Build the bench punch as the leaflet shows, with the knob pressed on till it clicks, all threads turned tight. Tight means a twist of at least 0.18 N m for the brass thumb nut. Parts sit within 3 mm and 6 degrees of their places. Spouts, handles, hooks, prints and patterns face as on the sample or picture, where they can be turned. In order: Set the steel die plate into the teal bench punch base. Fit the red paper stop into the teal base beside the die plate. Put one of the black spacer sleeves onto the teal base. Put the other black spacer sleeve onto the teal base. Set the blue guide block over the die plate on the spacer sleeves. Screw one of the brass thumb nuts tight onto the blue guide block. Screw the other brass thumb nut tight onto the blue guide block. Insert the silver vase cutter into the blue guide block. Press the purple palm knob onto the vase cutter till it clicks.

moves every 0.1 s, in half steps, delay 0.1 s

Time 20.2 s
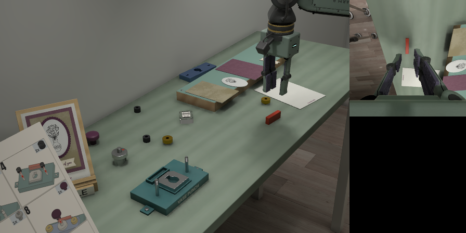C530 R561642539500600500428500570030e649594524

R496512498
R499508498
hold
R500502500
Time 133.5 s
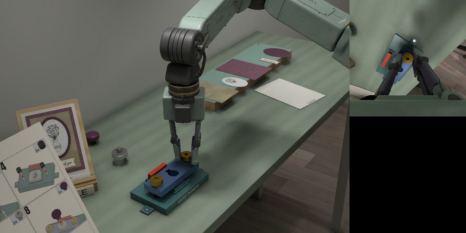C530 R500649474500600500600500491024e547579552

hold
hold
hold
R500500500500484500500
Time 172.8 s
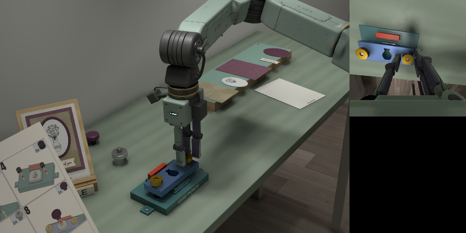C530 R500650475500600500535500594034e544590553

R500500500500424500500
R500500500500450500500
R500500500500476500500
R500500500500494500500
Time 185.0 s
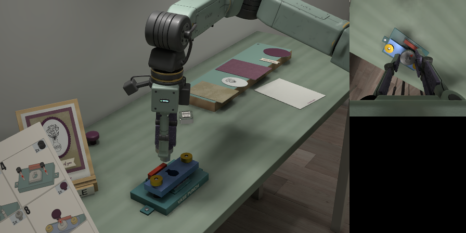C530 R489638467494600499500501600036e539584545

R512502482503472490500
R509512489503480493500
R507518493501486494500
R505520497
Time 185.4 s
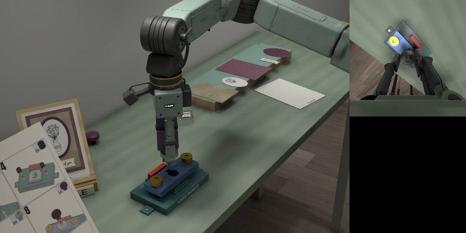C530 R491640465500600501484499599036e537585542

R502518499
R500514500
R500508500
R500504500
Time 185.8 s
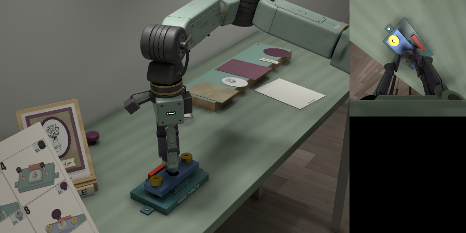C530 R492643464500600501483500599036e536587542

hold
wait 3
R500500500500498500500
R503502500
R503504500500498500500
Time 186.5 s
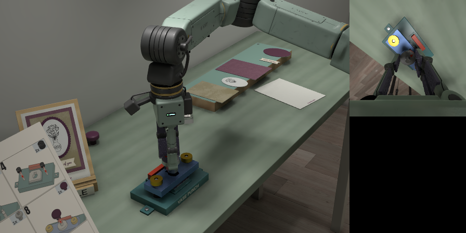C530 R492644464500600500483500598036e536587543

R501506502
R500508500
R500508500
R500506500
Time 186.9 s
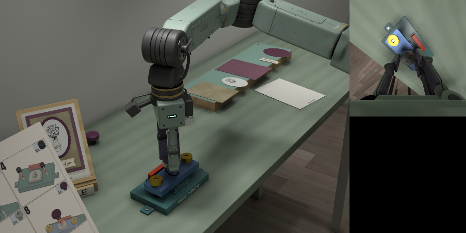C530 R492645465500600500482500598036e536588543

R500506500
hold
hold
hold
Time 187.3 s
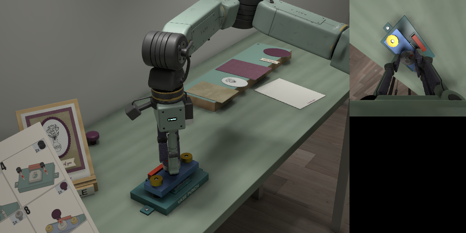C530 R492646465500600500482500598036e536588543

R500502500
R500506500
R500510500
R500512500
R500512500
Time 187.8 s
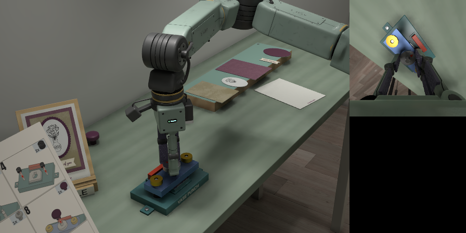C530 R492648465500600500482500598036e536589543

R500514500
R500512500
R500508500
hold
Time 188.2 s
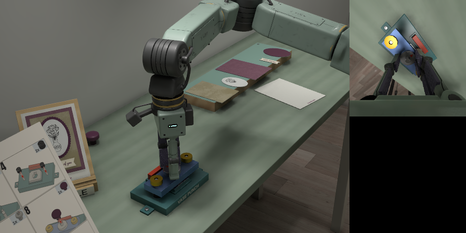C530 R492650465500600500482500598036e536590543

hold
R500504500500500500510
R500504500500500500507
hold
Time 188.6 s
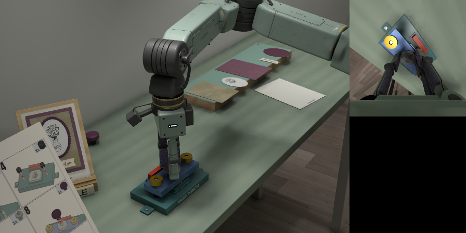C530 R492650464500600500482500598038e536590543

hold
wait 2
R500498503
R500490503
R498472501
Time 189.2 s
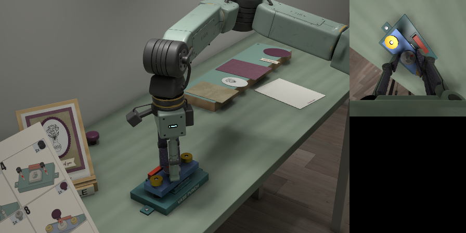C530 R492650465500600500482500598043e536590543

R496460505501500502500
R486458515500502507500
R475464527500506514510
R459478546501508522500e524494530
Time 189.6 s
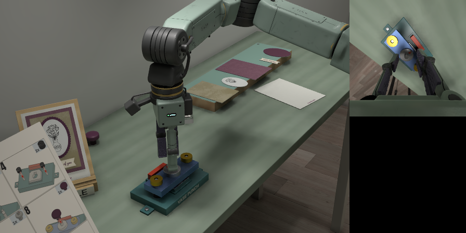C530 R491643466498600500483499598043e537587544

R444496559501510526500e528500536
R430508574500512532500e534506545
R423510581500512532500
R422508587499512533500
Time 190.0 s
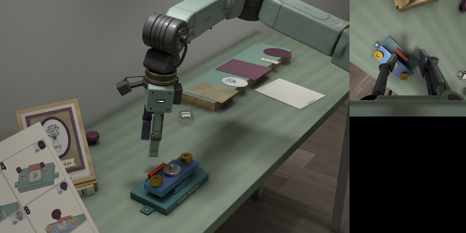C530 R478641479478597502491496600053e545586553

R424508590497512531500
R431508597496512530500
R438506600498510528500
R448506593497510527500
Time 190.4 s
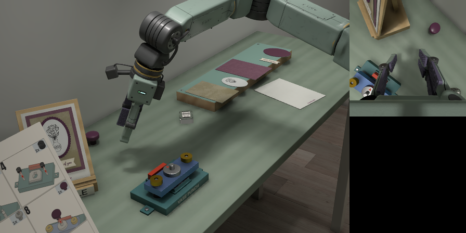C530 R463643498458591503500497600053e553590562

R455508585497508524500
R466512563497506517500
R471514542498504511500
R478514521
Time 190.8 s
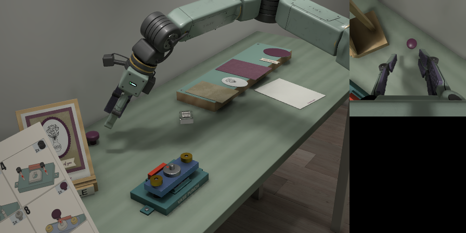C530 R455644513447585503505499600053e558594568

R484512509
R490510500501502502500
R494506499
hold
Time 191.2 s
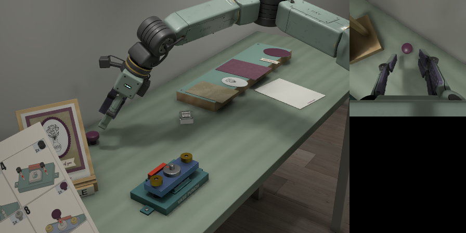C530 R451647516445583504506500600053e558596568

hold
hold
R494506499
R488512501
R480522499
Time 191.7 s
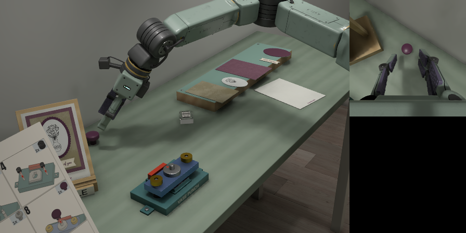C530 R450648516444583504507500600053e557597567

R474528501
R471530501
R472528502
R475526503
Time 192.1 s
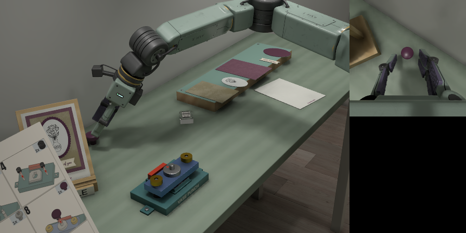C530 R446653516444583504507500600053e554600565

R477522502
R481518501
R488512501
hold
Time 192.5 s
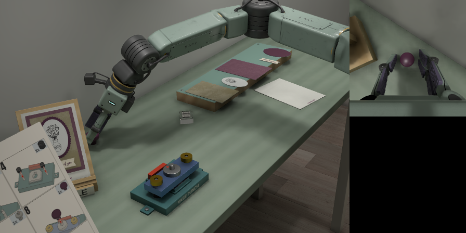C530 R441658516444583504507500600053e551603563

hold
R500498500500498500472
hold
R498500501500500500500
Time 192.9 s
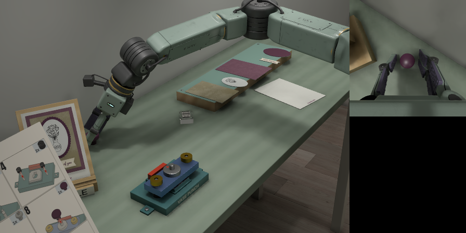C530 R440658516444583504506500600052e551603563

hold
hold
hold
hold
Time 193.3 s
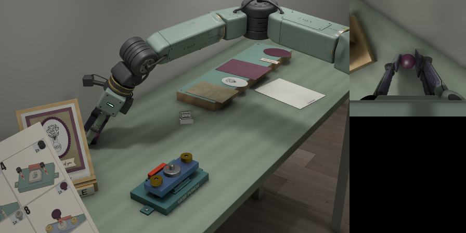C530 R440658516444583504506500600034e550603563

hold
hold
hold
R500494500
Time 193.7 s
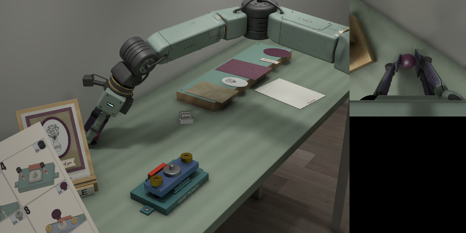C530 R440658516444583504506500600034e551603563

R502486499
R502472499
R504462495
R516456484500498500500
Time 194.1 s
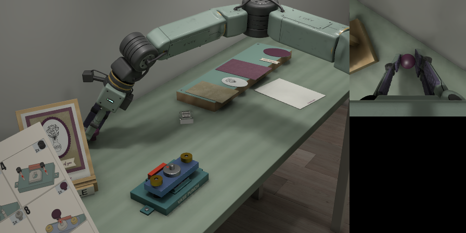C530 R441654516444583504506499600034e551602563

R528454470500494500500
R545460453499492498500
R557470438499490498500
R569476427500488500500
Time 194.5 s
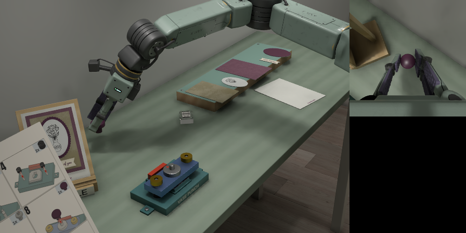C530 R449645507444583501501500600034e553596564

R577480421500486497500
R578482420500486497500
R578482420499486498500
R580482422499486498500
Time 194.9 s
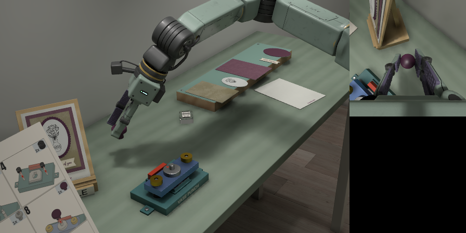C530 R465641491445583496492499600034e555591564

R581480421499484498500
R580480422500484500500
R578482423500482500500
R568484430500484500500
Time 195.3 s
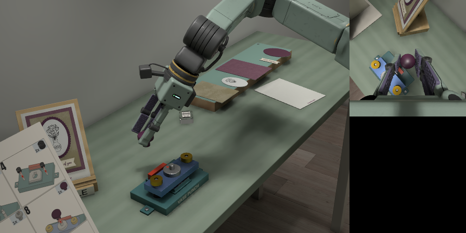C530 R480637477445583491482499598034e555588563

R559490439499486498500
R543500457499490498500
R529510472500492500500
R514518485
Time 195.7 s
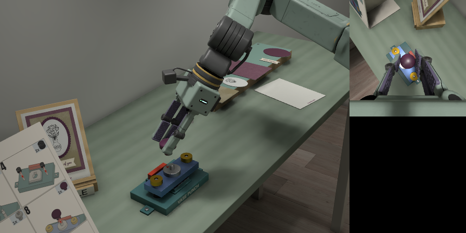C530 R491636465446583485473499596034e552586560

R504520495499498498500
R500516500
R500510500
hold
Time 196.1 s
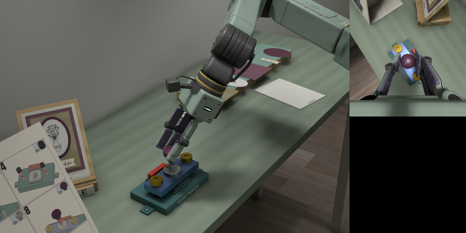C530 R492639465447583485472500596034e552587560

hold
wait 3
R497502500
hold
R497504500
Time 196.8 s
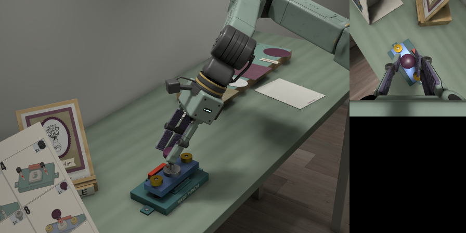C530 R492640465447583485472500596034e552588560

R499506498
R500508500
R500510500
R500512500
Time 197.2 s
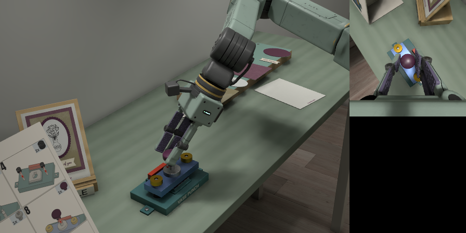C530 R492642465447583485472500596034e551588560

R500514500
R500510500
R500506500
R500504500
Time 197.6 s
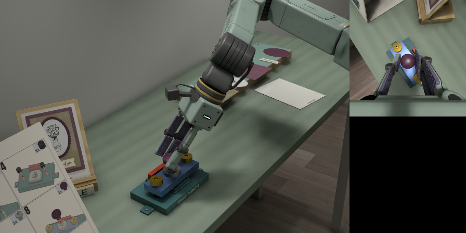C530 R491644464447583485472500596034e551589560

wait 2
R500508500500500500500
R500514500
R498518501
R498524501
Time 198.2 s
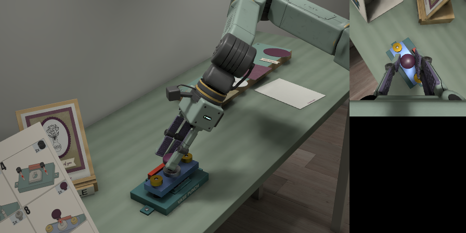C530 R492644464446583485472500596034e551589560

R498530501
R498532501
hold
hold
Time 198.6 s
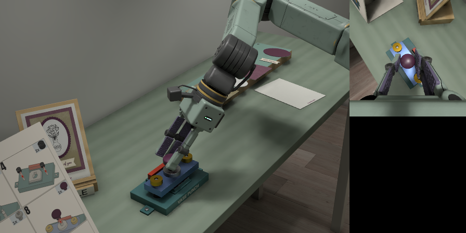C530 R492644464445582484472499596034e551590561

hold
R498522501
R498514501
R498508501
R498502501
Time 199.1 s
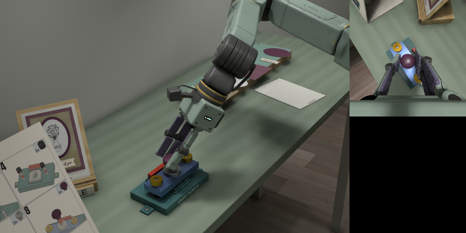C530 R492644464445582484472499596034e551590561

R498496501
R498492501
R500488500
R500488500
